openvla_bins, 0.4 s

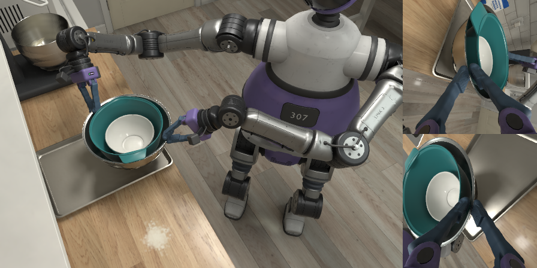R -325 -78 1088, 23 94 26, -71 -2 71, 3. L -94 7 1024, -83 31 46, -54 -63 -55, 1. Camera 970, 0 -61 -79

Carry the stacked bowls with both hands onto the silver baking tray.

128 138 141 128 128 128 0 128 138 140 128 128 128 0
